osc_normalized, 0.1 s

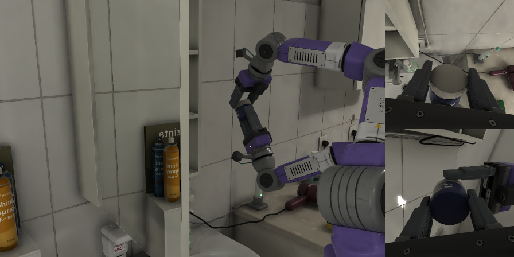R 539 331 1320, 49 32 81, -79 -22 57, 55. L 556 344 1354, 56 30 -78, 51 -86 3, 55. Camera -581 442 1530, 97 5 -23, 5 -100 0

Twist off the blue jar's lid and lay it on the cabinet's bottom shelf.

[-0.004, 0.000, 0.000, -0.159, -0.103, -0.254, 0.05, 0.000, 0.001, 0.000, 0.000, 0.000, 0.000, 0.04]
